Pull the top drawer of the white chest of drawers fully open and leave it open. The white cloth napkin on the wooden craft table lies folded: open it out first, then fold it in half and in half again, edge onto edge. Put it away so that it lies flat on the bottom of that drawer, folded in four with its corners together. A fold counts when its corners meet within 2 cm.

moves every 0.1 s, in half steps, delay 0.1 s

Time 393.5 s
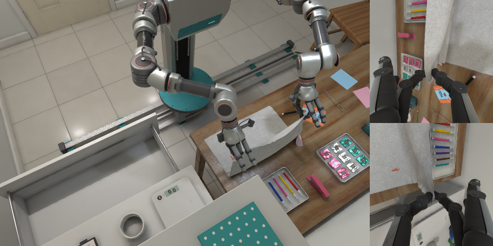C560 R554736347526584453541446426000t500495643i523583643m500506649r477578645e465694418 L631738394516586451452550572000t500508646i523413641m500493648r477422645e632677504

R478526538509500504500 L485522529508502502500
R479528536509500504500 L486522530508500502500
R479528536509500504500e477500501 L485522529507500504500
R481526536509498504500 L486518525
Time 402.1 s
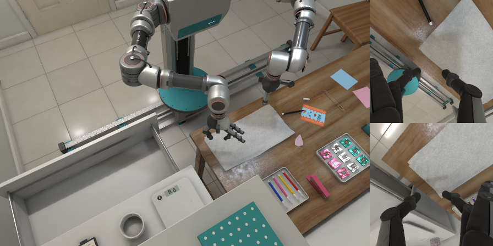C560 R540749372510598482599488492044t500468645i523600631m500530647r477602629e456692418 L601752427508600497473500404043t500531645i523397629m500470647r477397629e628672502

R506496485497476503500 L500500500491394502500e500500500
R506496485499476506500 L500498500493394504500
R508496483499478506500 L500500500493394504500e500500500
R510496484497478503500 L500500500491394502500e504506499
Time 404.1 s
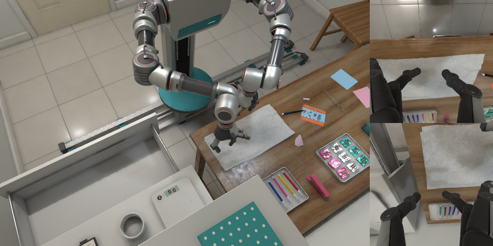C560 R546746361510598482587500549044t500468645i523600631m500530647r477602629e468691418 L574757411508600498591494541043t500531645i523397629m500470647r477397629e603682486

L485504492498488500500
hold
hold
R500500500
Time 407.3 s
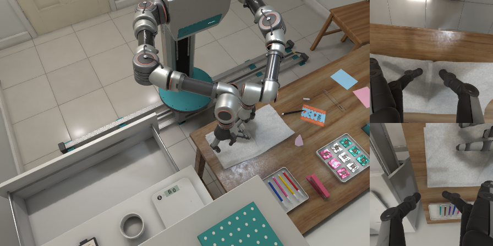C560 R546746361510598482587500549044t500468645i523600631m500530647r477602629e468692418 L575774405504600495587499549032t500524645i523397629m500475646r477397629e602697483

L509508504t500495500m500504500
L509508504t500495500
L507508504t500495500m500504500
L507508504t500496501
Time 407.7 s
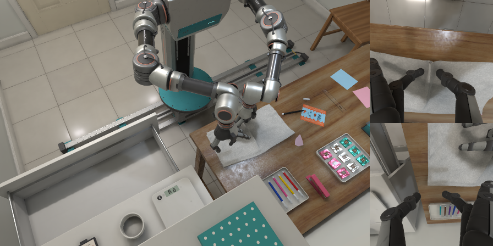C560 R546746361510598482587500549044t500468645i523600631m500530647r477602629e468692418 L576774406504600495587499549023t500518645i523397629m500478646r477397629e603697484

L507508504t500496501m500503501
L507508504t500496501m500503501
L507508504t500496500m500503501
Lt500495500m500504500
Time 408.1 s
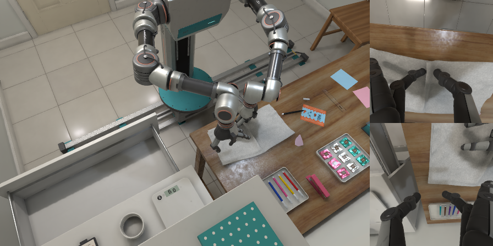C560 R546746361510598482587500549044t500468645i523600631m500530647r477602629e468692418 L577774406504600495587499549014t500513645i523397629m500481646r477397629e604696484

Lt500496500m500504500
Lt500496500m500504500
Lt500496501
Lt500496501m500503501
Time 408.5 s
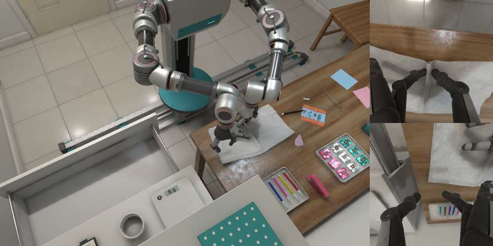C560 R546746361510598482587500549044t500468645i523600631m500530647r477602629e468692418 L578774407504600495587499549006t500508644i523397629m500485646r477397629e605696484

Lt500496501m500503501
Lt500495500m500504500
Lm500505500
Lt500499500m500505500
Lt500498499m500503499
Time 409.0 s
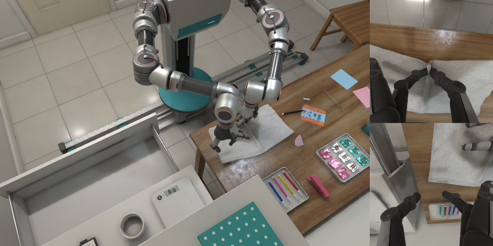C560 R546746361510598482587500549044t500468645i523600631m500530647r477602629e468692418 L578774407504600495587498549000t500505646i523397629m500487647r477397629e605696484

R502502499 Lt500483491i500502502m500524488r500504503
R518506502 L500506500496502501500t500470481i500505504m500541472r500506505
R535512509 L500500500489502503500t500464472i500508507m500549459r500506505
R549516512 L500494500482504508500t500464473r500506505
R556516514498500500500 L500490500477504511500t500465473i500506505r500506505
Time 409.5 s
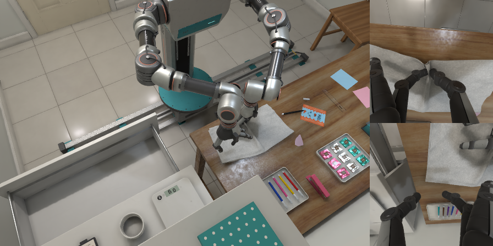C560 R550747362510598482587500549044t500468645i523600631m500530647r477602629e471692418 L578774406504600491588501548000t500504645i523402633m500487647r477402633e607694485

R566518518 L498490500472506512500i500506505r500507505
R571520520498500501500 L498492500470506511500r500507504
R572522518e570506517 L498496500472506512500i500504503r500507504
R570520517498500500500 L499500498475504510500i500503502r500507504
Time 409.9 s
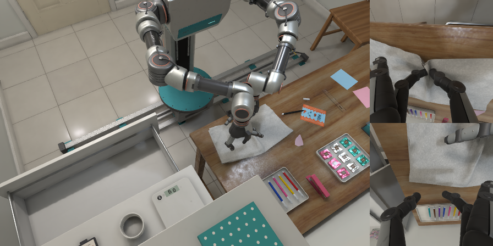C560 R563751366510598481587501549044t500468645i523600631m500530647r477602629e483695420 L577772406496596472589517543000t500504645i523409638m500487647r477410639e619690491

R566516516 L499500498477504509500r500507504
R558516516498500500500 L498498500480504507500r500507504
R552516515 L500500500484504506500
R547514512498500500500 L500500500488502505500i500501500r500504502
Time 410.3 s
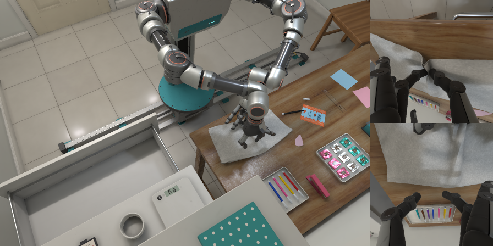C560 R578755370509598480587501548044t500468645i523600631m500530647r477602629e498697425 L577771405488589456588530536000t500504645i523412640m500487647r477418643e626689495

R541512510
R535510509498500500500 Li500502501
R529510507 Li500504502r500502500
R523508508 Li500505503
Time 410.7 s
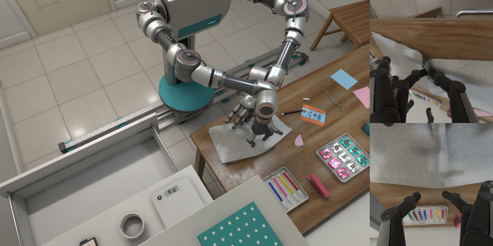C560 R587758372510597480587502548044t500468645i523600631m500530647r477602629e508700430 L577771405486586451588533534000t500504645i523413641m500487647r477421645e628689497

R514504503 Lr500501500
Li500504502
Li500502501
hold
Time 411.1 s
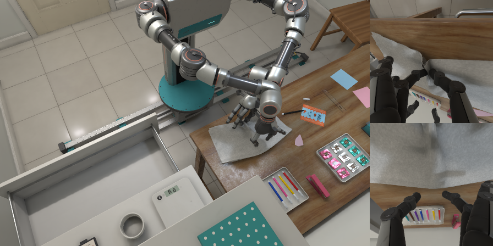C560 R590759373510597479588502548044t500468645i523600631m500530647r477602629e512701432 L577771405486586451588533534000t500504645i523418644m500487647r477423645e628689497

R500502500 Li500501500
R502520499
R505540497 Li500501500
R507550498 Li500502501
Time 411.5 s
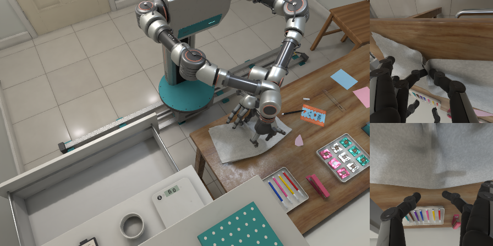C560 R590761373510597479588502548044t500468645i523600631m500530647r477602629e513702432 L577771405486586451588533534000t500504645i523420644m500487647r477423645e628689497

R507548498
R505538497e514516512
R504530499
R502520499 L500500500
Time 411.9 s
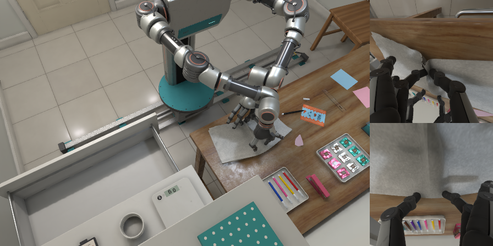C560 R591771373510597479588502548044t500468645i523600631m500530647r477602629e516708435 L577771405486586451588533534000t500504645i523422645m500487647r477423645e628689497

R500512500
R500510502
R500510500
hold
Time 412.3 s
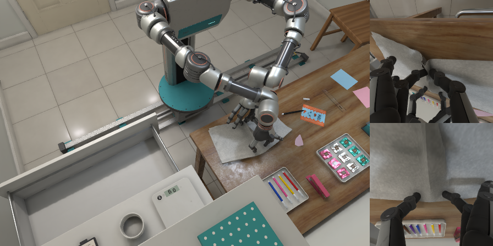C560 R592774372510597479588502548044t500468645i523600631m500530646r477602629e517709435 L577771405486586451588533534000t500504645i523422645m500487647r477423645e628689497

hold
hold
R496508499t500505500i500503498m500496501
R493508496
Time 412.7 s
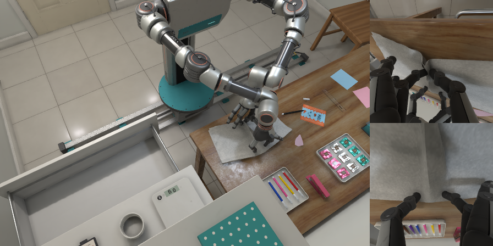C560 R592774372510597479588501548043t500468645i523600631m500530646r477602629e517710436 L577771405486586451588533534000t500504645i523422645m500487647r477423645e628689497

R493508496m500496501
R491508496t500505500
R489508493t500505500m500495500
R489510493m500499500
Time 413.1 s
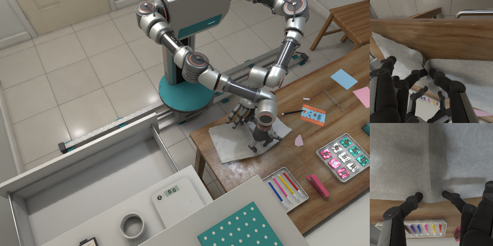C560 R591774372511597479588501548038t500474645i523602629m500530647r477602629e516709434 L577771405486586451588533534000t500504645i523422645m500487647r477423645e628689497

R491508496t500505500
R491508496t500504500
R491508496t500504500m500500501
R491508494t500504500m500500501
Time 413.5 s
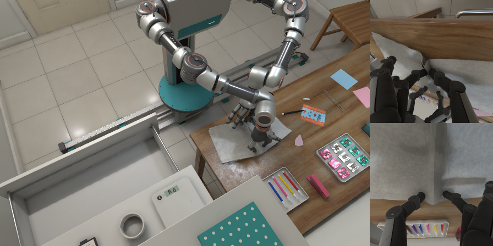C560 R589774371511597479588501548035t500479645i523603629m500532646r477602629e514709433 L577771405486586451588533534000t500504645i523422645m500487647r477423645e628689497

R491508494t500504500
R491510494t500504500m500499500
R491510494t500504500m500499499
R491510496t500504500m500499499
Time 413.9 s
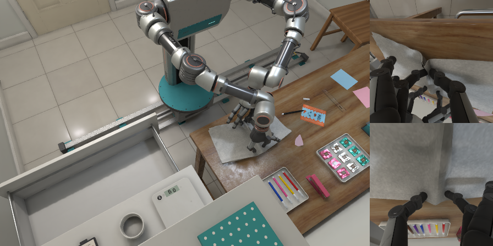C560 R588774371511597479587501548036t500483645i523603629m500536647r477602629e512709432 L577771405486586451588533534000t500504645i523422645m500487647r477423645e628689497

Rt500504500m500499500
R497508497t500504500m500500501
Rt500504501
Rt500504500
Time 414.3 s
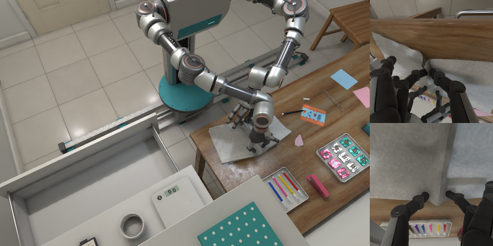C560 R587774370510597479587501548033t500487645i523603629m500538646r477602629e511709432 L576771405486586451588533534000t500504645i523422645m500487647r477423645e628689497

Rt500504500
Rt500505500
R500502500500498498500t500505500m500499500
R501494502503498495500t500505500
R501488502504498493500t500505500
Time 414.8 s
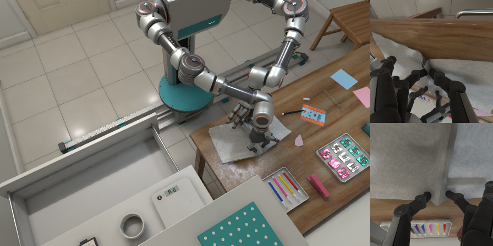C560 R587774370511597480587500549028t500492645i523603629m500537647r477602629e511709431 L577771405486586451588533534000t500504645i523422645m500487647r477423645e628689497

R503482503504498491500t500505500
R501480502504498491500t500506497i500499501m500488498r500499501
R501484502504498493500t500519489i500495504m500465490r500495504
R500492500503498495500t500501500i500501500m500497500r500501500
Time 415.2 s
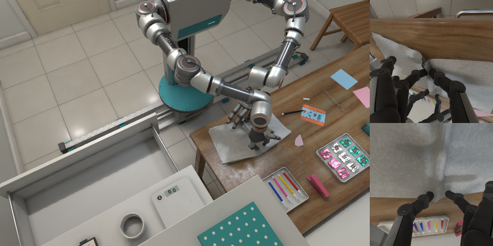C560 R588770371518597483586493550021t500497645i523603629m500535646r477602629e506707429 L577771405486586451588533534000t500504645i523422645m500487647r477423645e628689497

Ri500501499m500500502
Rm500502503
Rm500498501
Rt500494501m500496500
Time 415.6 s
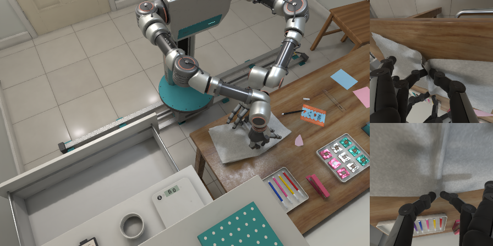C560 R588769371520597485586490551008t500500644i523602629m500525646r477602629e505707428 L577771405486586451588533534000t500504645i523422645m500487647r477423645e628689497

Rm500496501
Rm500496500
Rm500496500
R500502500m500495500
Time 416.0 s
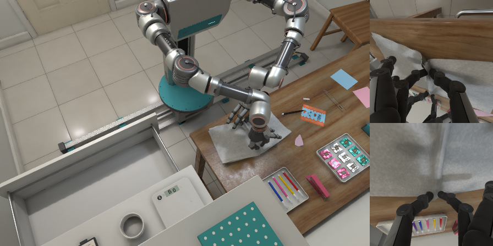C560 R588769371520597485586490551007t500495645i523602629m500520647r477603629e505707428 L577771405486586451588533534000t500504645i523422645m500487647r477423645e628689497

Rm500495500
Rm500495500
Rt500504500m500495500
Rm500495500
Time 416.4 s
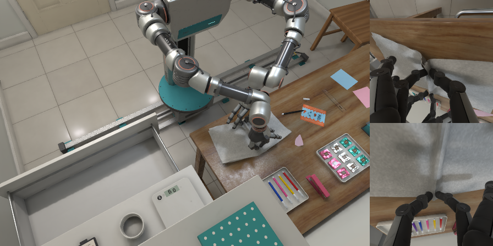C560 R588770371520597485586490551003t500494645i523602629m500515647r477603629e505707428 L577771405486586451588533534000t500504645i523422645m500487647r477423645e628689497

Rm500495500
Rm500495500
Rt500498500
R502492500499502504500t500489500m500502499
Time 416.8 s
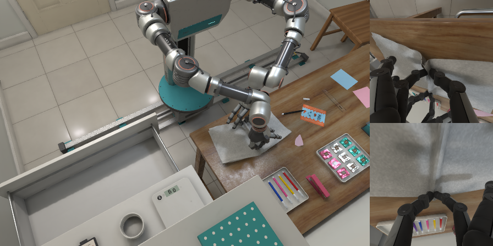C560 R588770371520597485586490551000t500496645i523602629m500511647r477603629e505707428 L577771405486586451588533534000t500504645i523422645m500487647r477423645e628689497

R505482503498502510500t500483500m500508499
R507478504495502511500t500480499m500514499
R507478504495504511500t500479500m500518500
R503476503495504511500t500483500m500515500
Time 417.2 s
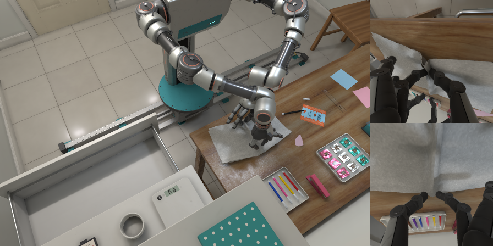C560 R589766371514597482587497550020t500481645i523602629m500519646r477603629e509705430 L577771405486586451588533534000t500504645i523422645m500487647r477423645e628689497

R505476503495502513500t500488500m500510500
R506484501
R504494501499502504500
hold
